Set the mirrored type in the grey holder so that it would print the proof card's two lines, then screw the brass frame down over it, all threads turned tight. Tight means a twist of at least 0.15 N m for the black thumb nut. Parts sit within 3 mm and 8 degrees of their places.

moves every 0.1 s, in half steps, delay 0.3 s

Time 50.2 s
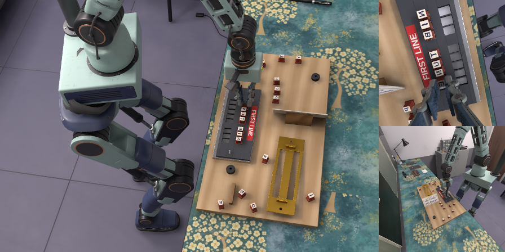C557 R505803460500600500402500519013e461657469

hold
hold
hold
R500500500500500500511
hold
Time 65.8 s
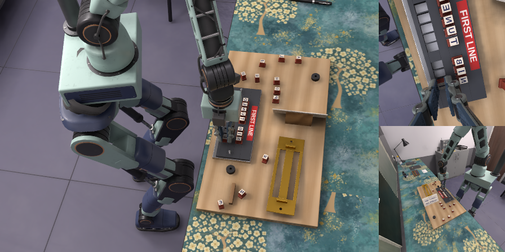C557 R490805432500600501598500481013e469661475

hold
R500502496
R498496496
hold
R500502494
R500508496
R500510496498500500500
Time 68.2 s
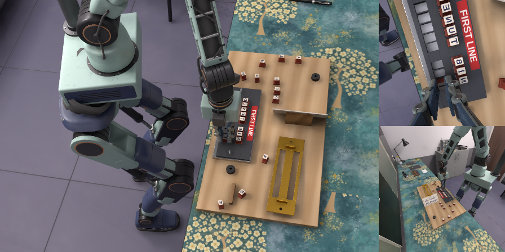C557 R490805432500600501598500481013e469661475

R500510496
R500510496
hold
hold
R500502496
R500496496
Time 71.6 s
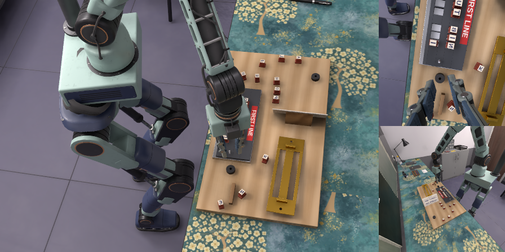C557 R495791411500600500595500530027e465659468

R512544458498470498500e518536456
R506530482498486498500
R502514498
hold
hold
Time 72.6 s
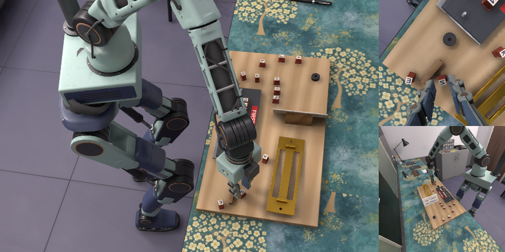C557 R499803391500600500571500570027e473672448

R500518500
hold
R500504500500502500483
R500500500
hold
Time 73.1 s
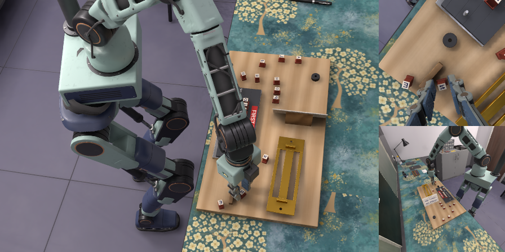C557 R499807392500600500571500570027e474674447

hold
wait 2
R500498500
R500486500
R500472502
R498454510502504500500
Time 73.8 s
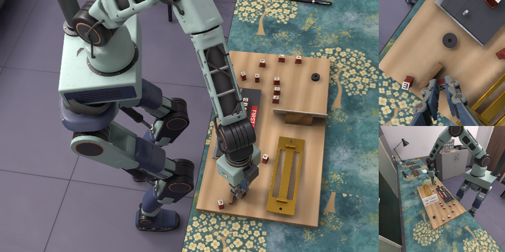C557 R499807392500600500572500570013e474674447

R496442522502512500500
R490444548500530500500
R486456576500546500500
R484478594502554502500
R484492600502560502500
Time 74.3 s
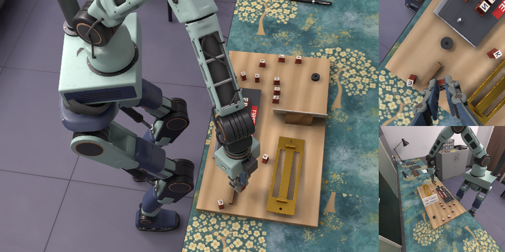C557 R499798394500600500574500567013e470668451

R482500604502562502500
R482502602502562500500e482480572
R484508596502560500500e484484566
R486514588502554502500e490490554
R490528560502536502500e506502530
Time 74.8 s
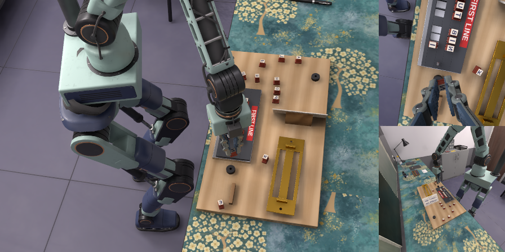C557 R494792418500600500597500523013e464658470

R494538534502520500500
R496534514502510500500
R500522502
R500512500
hold
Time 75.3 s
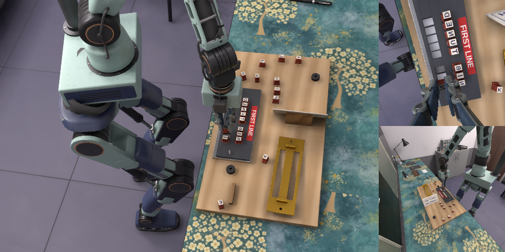C557 R490798437500600500598500483013e464657482

hold
R500502498
R502508496500498500500
R502512498
R500514500
R500512500
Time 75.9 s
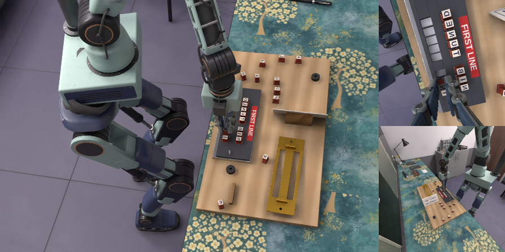C557 R490801437500600500598500481013e466659480

R500510500
R500506500
hold
hold
R500500500500500500511
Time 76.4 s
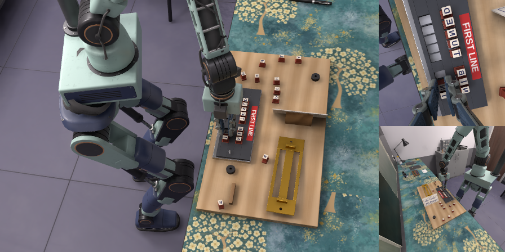C557 R490804437500600500598500482013e468660479

hold
hold
hold
hold
R500492500
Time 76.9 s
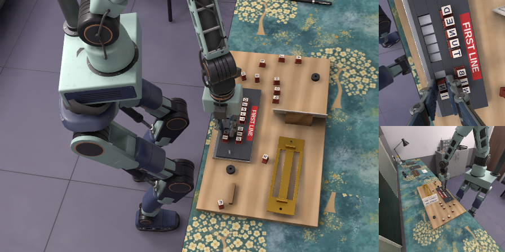C557 R490805437500600500598500482024e468661478

R502482500500498500500
R506474494500492500500
R514470488500480500500
R532478476500456500500
R548490462498434500500
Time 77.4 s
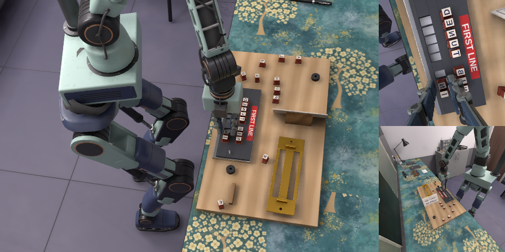C557 R491802437500600500599500483025e467660479

R560498452498418500500
R566500448500410500500
R566504446500408500500
R566508448500410498500
R556514458500424498500
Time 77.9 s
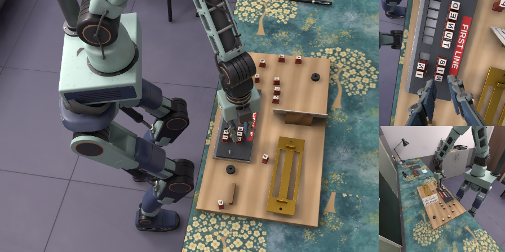C557 R502798428500600500593500537025e468661475

R542520468498440498500
R526520480498464498500
R510514492498486498500
R502506498
hold
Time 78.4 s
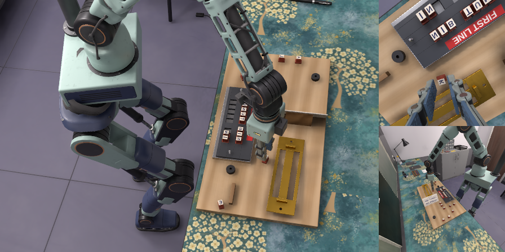C557 R517802417499600500547500588025e475669462

R500500500
hold
R500502500
R500508500
R500514500
R500520500
R500520500
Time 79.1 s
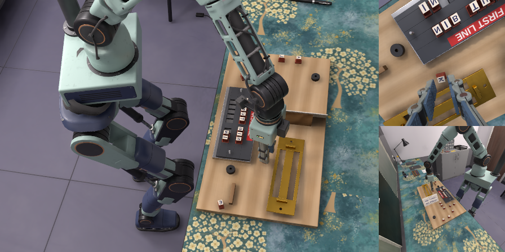C557 R518803416500600500545500590025e476670460

R500514500
R500504500500500500485
hold
hold
hold
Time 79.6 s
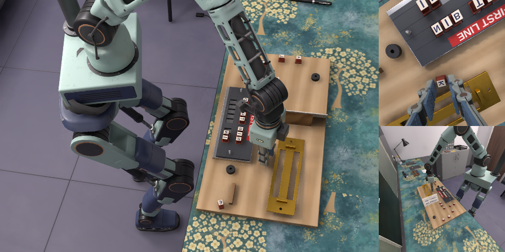C557 R518808416500600500545500590025e478672459

hold
hold
R500498500500500500496
R500488500500500500505
R500476500
R500460502
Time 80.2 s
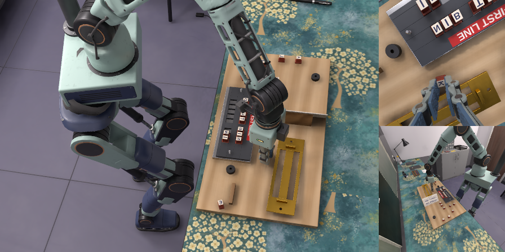C557 R518808416500600500545500590013e478672459

R498450502502494500500
R488446510500476500500
R478452520500456500500e462462516
R464470536500430502500
R452486548500406502500
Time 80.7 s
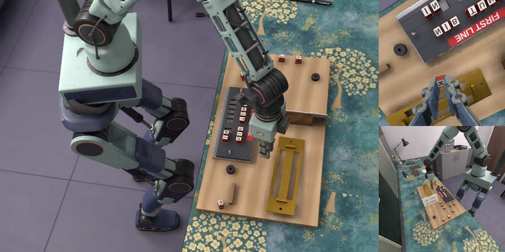C557 R518798416500600500541500591013e474668461

R446496552500394500500
R448498550500392500500
R448500552500392502500
R446504554500390502500
R450510550500398500500
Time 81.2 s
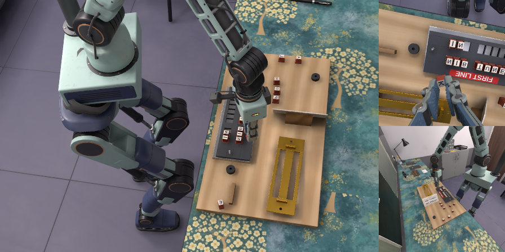C557 R506792428501600500465500594013e461657463

R456520542500410500500
R470530530500438500500
R484536518500464500500
R494530506500484502500
R498518502
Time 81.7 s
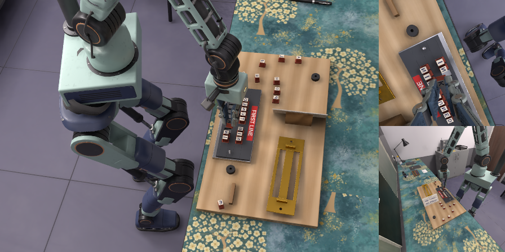C557 R493795440500600500404500529013e450652462

R500508500
hold
hold
hold
R500504498
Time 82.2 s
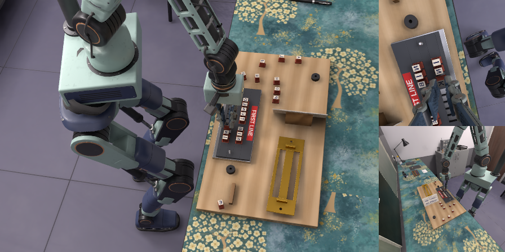C557 R492801442500600500402500518013e453654460

R500508498
R500512498
R500512500
R500512500
R500510500
R500506500
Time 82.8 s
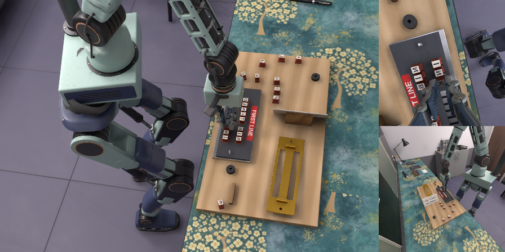C557 R492803442500600500402500519013e455655459

R500502500
hold
hold
R500500500500500500511
hold
hold
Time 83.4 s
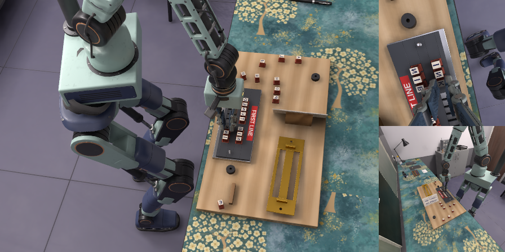C557 R492805442500600500402500519013e456656458

hold
R500496500
R500490500
R502482506
R508474516
